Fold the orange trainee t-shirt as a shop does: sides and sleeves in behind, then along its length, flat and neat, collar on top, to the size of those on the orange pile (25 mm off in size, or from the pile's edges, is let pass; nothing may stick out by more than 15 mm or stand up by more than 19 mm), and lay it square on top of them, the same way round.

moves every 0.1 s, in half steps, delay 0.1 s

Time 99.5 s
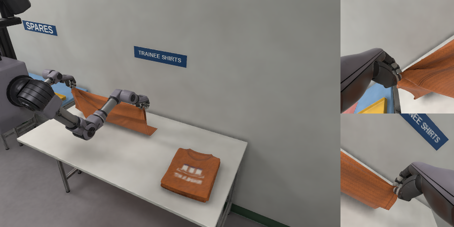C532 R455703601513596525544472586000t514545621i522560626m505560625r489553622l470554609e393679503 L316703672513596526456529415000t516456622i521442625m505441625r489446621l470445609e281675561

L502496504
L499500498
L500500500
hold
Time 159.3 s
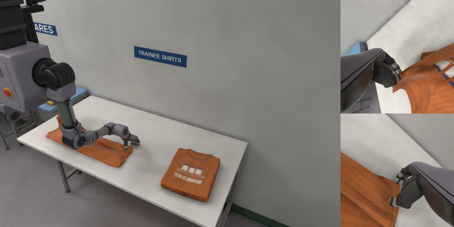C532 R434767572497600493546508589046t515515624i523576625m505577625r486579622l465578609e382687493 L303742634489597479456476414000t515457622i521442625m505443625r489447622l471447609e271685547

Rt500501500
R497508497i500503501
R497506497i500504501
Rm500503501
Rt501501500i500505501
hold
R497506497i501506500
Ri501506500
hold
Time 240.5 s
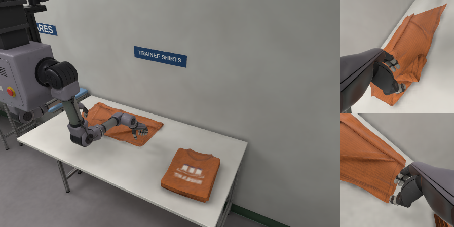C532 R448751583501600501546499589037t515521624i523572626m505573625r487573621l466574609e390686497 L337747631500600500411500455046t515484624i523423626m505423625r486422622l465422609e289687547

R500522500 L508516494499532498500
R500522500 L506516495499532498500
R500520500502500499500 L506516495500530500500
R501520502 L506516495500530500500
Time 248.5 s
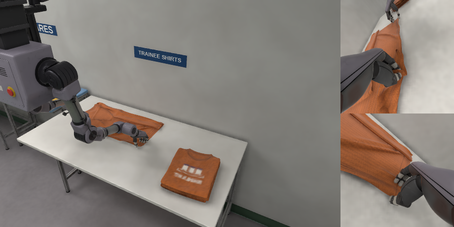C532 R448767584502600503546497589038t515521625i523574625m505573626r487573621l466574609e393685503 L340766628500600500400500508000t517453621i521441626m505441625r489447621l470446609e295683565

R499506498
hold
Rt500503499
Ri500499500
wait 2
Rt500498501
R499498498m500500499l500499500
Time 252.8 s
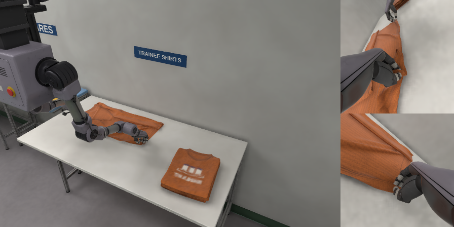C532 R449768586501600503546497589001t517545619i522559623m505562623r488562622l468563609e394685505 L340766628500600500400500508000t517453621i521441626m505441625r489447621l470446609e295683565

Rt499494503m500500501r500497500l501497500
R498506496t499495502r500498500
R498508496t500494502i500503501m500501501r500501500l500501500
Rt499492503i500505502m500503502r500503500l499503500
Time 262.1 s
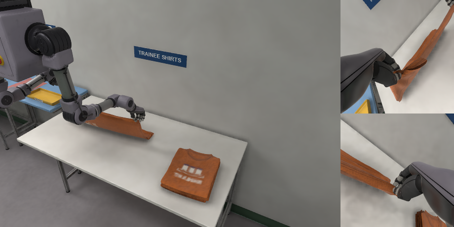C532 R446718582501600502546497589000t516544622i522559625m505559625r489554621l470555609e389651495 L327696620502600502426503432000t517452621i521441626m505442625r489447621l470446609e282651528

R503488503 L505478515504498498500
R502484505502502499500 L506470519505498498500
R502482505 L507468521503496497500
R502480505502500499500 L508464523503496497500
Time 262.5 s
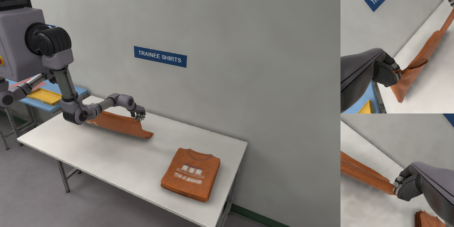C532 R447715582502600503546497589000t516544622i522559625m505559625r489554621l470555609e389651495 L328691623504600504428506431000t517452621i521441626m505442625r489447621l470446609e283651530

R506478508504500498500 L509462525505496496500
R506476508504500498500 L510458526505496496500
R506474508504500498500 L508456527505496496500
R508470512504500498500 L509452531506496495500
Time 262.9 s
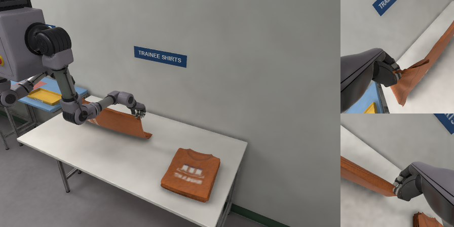C532 R448710584503600505546494589000t516544622i522559625m505559625r489554621l470555609e389651495 L330682628507600507430510429000t517452621i521441626m505442625r489447621l470446609e285652535

R506470513504500498500 L509452531506496495500
R506466515504500498500 L512448532506496493500
R506464515504500498500 L512448532506496493500
R508462514505500498500 L513444534506498495500
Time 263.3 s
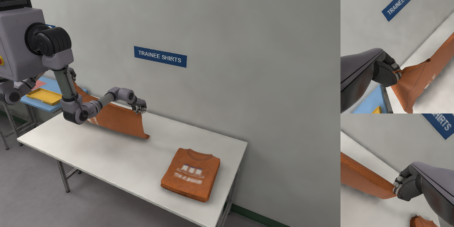C532 R449703587504600508546491588000t516544622i522559625m505559625r489554621l470555609e390651497 L332672635511599512433516428000t517452621i521441626m505442625r489447621l470446609e286652541

R509462516505500498500 L513444534506498495500r500501500
R510458517505500498500 L513442534508496494500
R510456517505500498500 L513442534508496492500
R510454517505500496500 L515440535508498492500
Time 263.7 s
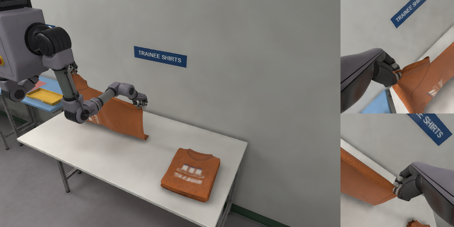C532 R451694591506599512546486588000t516544622i522559625m505559625r489554621l470555609e391651498 L335659643515597517435523427000t517452620i521441626m505442625r489448622l470446609e289651549

R509452520505500496500 L514438536508498494500
R512446523507500497500 L515436535508496494500
R515444524507500497500 L515436535508496492500
R515442524507500497500 L515436535508498492500
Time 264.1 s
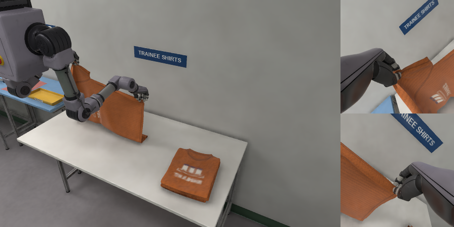C532 R454683595509598517546481587000t516544622i522559625m505559625r489554621l470555609e392651502 L339646651520595523438531427000t517452620i521441626m505442625r489448621l470446609e294649559

R511440526509500496500 L515436533510498493500
R514436527509500496500 L515434533510498493500
R515434528509500496500 L515434533509498491500
R516434530508500494500t503522489 L515436535509498491500
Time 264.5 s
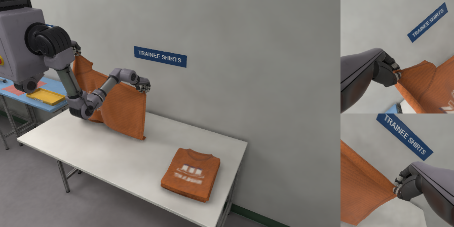C532 R457670601512597523545474586000t516544622i522559625m505559625r489554621l470555609e395649507 L342632658524592530441539429000t517452620i521441626m505442625r489448621l470446609e298646568

R516434530508500494500 L515436535510498493500
R516434532509500496500 L515436535510498493500m500508497
R516436532509500496500 L515438535510498493500
R518442531509500496500t503522489 L516442532508498494500
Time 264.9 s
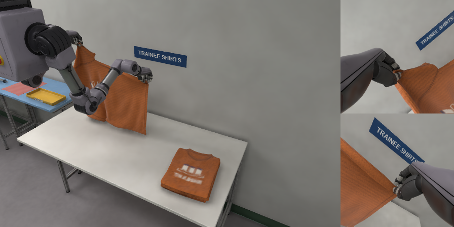C532 R460656608515594529544467584000t516545622i522560625m505559625r489554621l470555609e399647514 L346618666529588537445547431000t517452620i521441626m505442625r489448621l470446609e302641578

R518442531511500495500 L517442534509500491500i498519492l500501500
R519444533508500494500 L518444536509500491500
R515448533508500494500 L515448535508500494500
R516450532509500496500 L515450535508500494500
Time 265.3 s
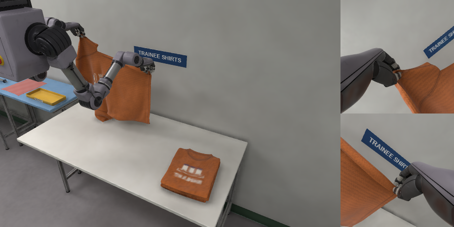C532 R464643615518592535542460581000t516545622i522560625m505559625r489554621l470555609e402644522 L350606673533584542447554434000t517452620i521441626m505442625r489448621l471447609e306636586

R516452532509500496500 L515452535508500494500t502481490
R519454533509500496500 L517454534508498494500
R517456534509500496500 L516456532508498494500
R516458532506500495500 L516458532508500494500
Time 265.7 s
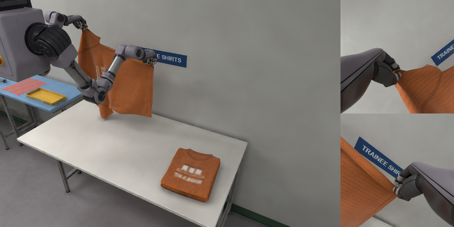C532 R468633623521589541541454578000t516545622i522560625m505559625r489554621l470555609e406639528 L354595681537580547450560437000t516452620i521441626m505442625r489448621l471447609e310630592

R516462530506500495500m500491496 L514462531506500495500
R516464530507500497500 L513464529506500495500
R515466528507500497500i499483493 L514466527506500495500m500509496
R514468527507500497500 L512468527506500495500
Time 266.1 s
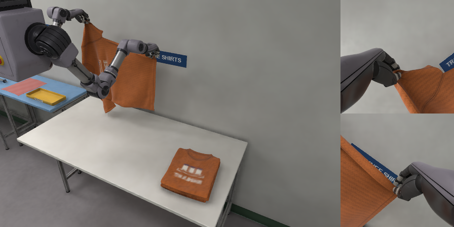C532 R472624630524586546540449576000t516545622i522560625m505559625r489554621l470555609e409635534 L357587688540577550452564440000t516452620i521441626m505442625r489448621l471447609e312624598

R513472525507500497500 L511472526505500496500
R512474523505500498500 L510476522505500496500
R511478519505500498500 L510478517505500498500
R507486510 L505486511
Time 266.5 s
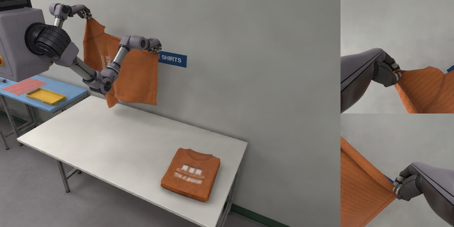C532 R475618635525583549538444574000t516545622i522560625m505559625r489554621l470555609e411632538 L360581693542573553454568443000t516452620i521441626m505442626r489448621l471447609e314620601

L502496504
R500500500
hold
hold
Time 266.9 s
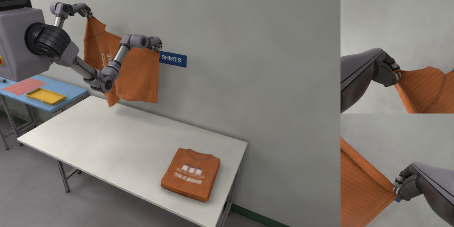C532 R475617636526583550538444573000t516545622i522560625m505559625r489554621l470555609e412631538 L361580694542573554454569443000t516452620i521441626m505442626r489448621l471447609e314619601

hold
hold
hold
hold
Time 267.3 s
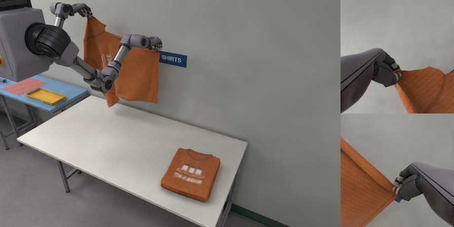C532 R475617636526583550538444573000t516545622i522560625m505559625r489554621l470555609e412631538 L361580694542573554454569443000t516452620i521441626m505442626r489448621l471447609e314619601

hold
hold
hold
hold
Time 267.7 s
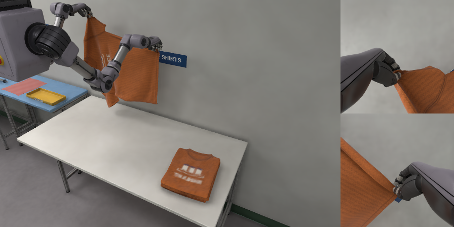C532 R475617636526583550538444573000t516545622i522560625m505559625r489554621l470555609e412631538 L361580694542573554454569443000t516452620i521441626m505442626r489448621l471447609e314619601

hold
hold
hold
hold
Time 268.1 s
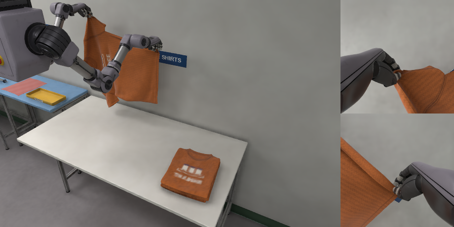C532 R475617636526583550538444573000t516545622i522560625m505559625r489554621l470555609e412631538 L361580694542573554454569443000t516452620i521442626m505442626r489448621l471447609e314619601

hold
hold
hold
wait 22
R495494504 L494502505501502502500
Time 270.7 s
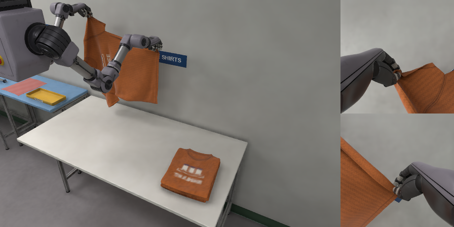C532 R475617636526583550538444573000t516545622i522560625m505559625r489554621l470555609e412631538 L361580694542573554454569443000t516451620i521442626m505441626r489448621l471447609e314619601

R489488509499500498500 L487504510502504505500
R484482514501500497500 L481504515501506508500
R483480516 L479506516502508510500
R479478518502500499500 L477508517503510512500
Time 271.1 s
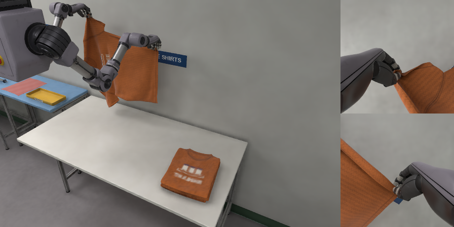C532 R473614638527582551538443573000t516545622i522560625m505559625r489554621l470555609e409630542 L358581696541574553449567446000t516451620i521442626m505441626r489448621l471447609e309618604

R478476519 L475510518503510512500
R476474519502500499500 L473510518503510512500
R474472520504500498500 L472508521504510514500
R473470523 L469510523505512515500
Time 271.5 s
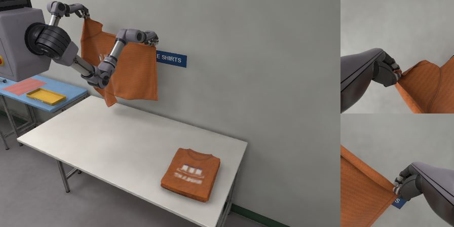C532 R468609642527581552537442572000t516545622i522560625m505559625r489554621l470555609e405627546 L352584700538576552440563451000t516451620i521442626m505441626r489448621l471447609e302616608

R473470523502500499500 L469510523505512515500
R471470524502500499500 L469512523504512514500
R471470524504500498500 L469512523502512514500
R472466526 L468512525503514516500
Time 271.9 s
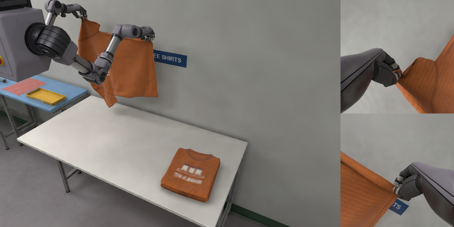C532 R461603647528580553537440571000t516545622i522560625m505559625r489554621l470555609e400623551 L345586705534579551429557459000t516451620i521442626m505441626r489448621l471447609e295611612

R471468524504500498500 L468512525502514514500
R471468524 L467512524502514514500
R471472524502500499500 L469510523504512514500
R473470523 L469510523502512514500
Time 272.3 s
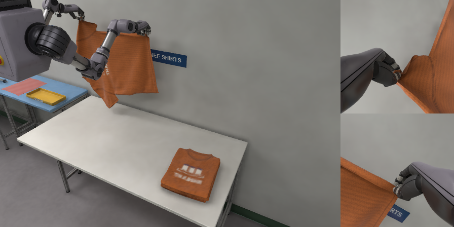C532 R455596653528579555536438570000t516545622i522560625m505559625r489554621l470555609e395618556 L338589711530582549419549468000t516451620i521442626m505441626r489448621l471447609e290605616

R474472520504500498500 L470510522501512513500
R476472519 L474510520501512513500
R478476519 L476510519501512513500
R479478518502498499500 L478508519500510511500
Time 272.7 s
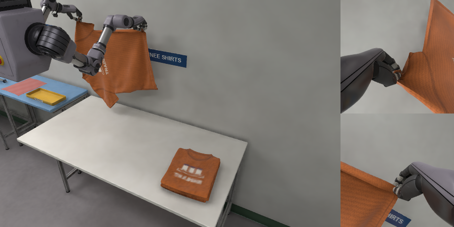C532 R450590657529577556536437569000t516545622i522560625m505559625r489554621l470555609e391614560 L332592715527584548412541477000t516451620i521442626m505441626r489448621l471447609e289598619

R481478515 L477508517500508509500
R484482514502500499500 L482506513501508508500
R488486512 L485504511501506506500
R494490505 L490502507
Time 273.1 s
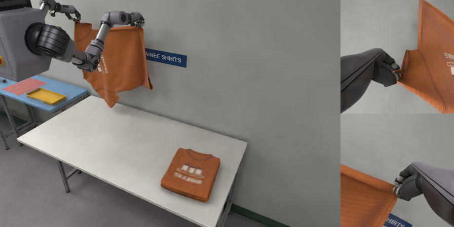C532 R446586661529577557535436568000t516545622i522560625m505559625r489554621l470555609e389611562 L328593718525585547408536483000t516451620i521442626m505441626r489448621l471447609e288592622

R498496501 L496500502501502502500
hold
hold
hold
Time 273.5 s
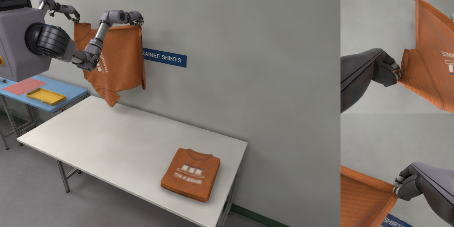C532 R445585661529577557535436568000t516545622i522560625m505559625r489554621l470555609e389611562 L327594719524585546408535484000t516451620i521442626m505441626r489448621l471447609e288592622

hold
hold
hold
hold
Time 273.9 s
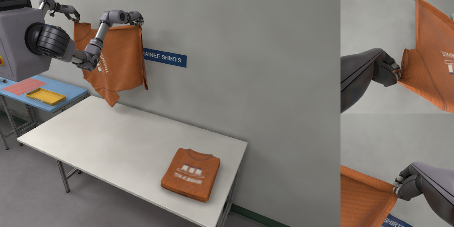C532 R445585661529577557535436568000t516545622i522560625m505559625r489554621l470555609e389611562 L327594719524585546408535484000t516451620i521442626m505441626r489448621l471447609e288592622

hold
hold
hold
hold
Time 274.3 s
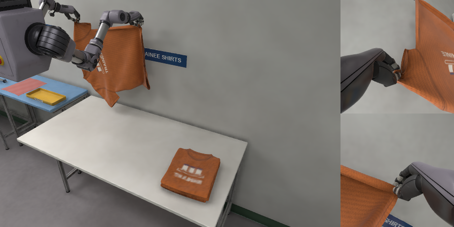C532 R445585661529577557535436568000t516545622i522560625m505559625r489554621l470555609e389611562 L327594719524585546408535484000t516451620i521442626m505441626r489448621l471447609e288592622

hold
hold
hold
hold
